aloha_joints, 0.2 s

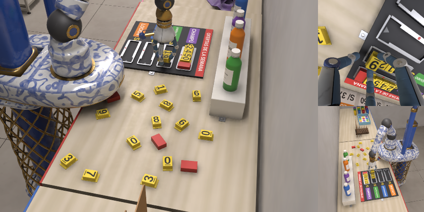R joints -55 33 -13 122 16 27 -60, 337 266 61, 0 0 -100, 1 100 0, 47, tips 0 -39 147, 25 11 149, -26 12 149. Torso joints 584. Base. Camera 601 -959 945, -17 71 -68, 97 22 0
[-0.959, 0.579, -0.228, 2.126, 0.279, 0.470, -1.045, 0.33, 0.000, -0.039, 0.147, 0.025, 0.011, 0.149, -0.026, 0.012, 0.149, 0.584, 0.000, 0.000, 0.000]

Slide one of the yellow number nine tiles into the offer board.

[-0.946, 0.595, -0.218, 2.125, 0.282, 0.454, -1.057, 0.23, 0.000, -0.038, 0.147, 0.014, 0.010, 0.147, -0.015, 0.010, 0.147, 0.584, 0.000, 0.000, 0.000]
